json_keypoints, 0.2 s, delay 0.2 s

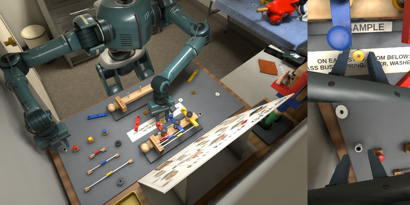R 369 -533 921, 1 0 -100, 0 100 0, 36. L 488 -98 886, 25 -7 -97, -26 -96 0, 35. Base. Camera 857 -430 1699, -48 36 -80, 58 82 2
{"right": {"points": [368.0, -533.0, 1040.9, 369.3, -561.1, 920.9, 369.1, -505.2, 920.9]}, "left": {"points": [457.8, -90.4, 1002.1, 480.4, -124.9, 886.1, 495.0, -71.6, 886.3]}, "base": [0.0, 0.0, 0.000]}

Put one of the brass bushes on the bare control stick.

{"right": {"points": [368.5, -533.2, 1040.3, 369.7, -561.3, 920.3, 369.5, -505.3, 920.3]}, "left": {"points": [458.2, -90.5, 1002.2, 485.1, -107.8, 886.2, 490.4, -88.5, 886.2]}, "base": [-0.2, 0.0, 0.000]}
